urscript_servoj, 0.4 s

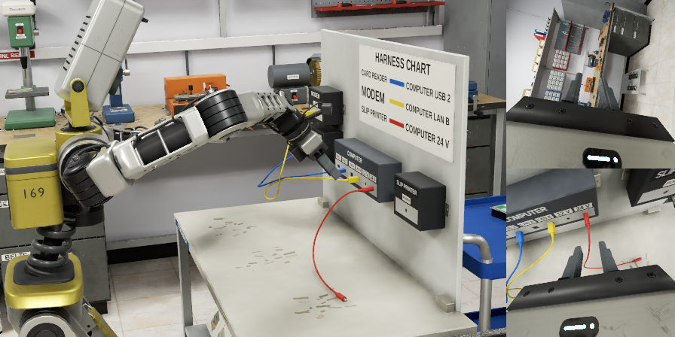R joints 119 23 -114 86 -98 62 -112, 609 -104 1051, 62 -2 -78, -3 -100 0, 31. L joints 57 55 -54 125 -18 -112 -18, 488 383 1112, 63 77 0, 1 0 -100, 31. Torso joints 369. Base. Camera -10 -1727 1514, 25 94 -25, 96 -26 -4
servoj([2.0727, 0.4071, -1.9974, 1.4999, -1.7177, 1.0889, -1.9504]) # right
rq_move(184) # right
servoj([0.9964, 0.9654, -0.9400, 2.1768, -0.3088, -1.9507, -0.3093]) # left
rq_move(183) # left
set_torso([0.369])
set_base([0.000, 0.000, 0.0000])

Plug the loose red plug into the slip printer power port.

servoj([2.1019, 0.4380, -2.0438, 1.6383, -1.7581, 1.2164, -1.6375]) # right
set_base([0.000, 0.000, 0.0001])
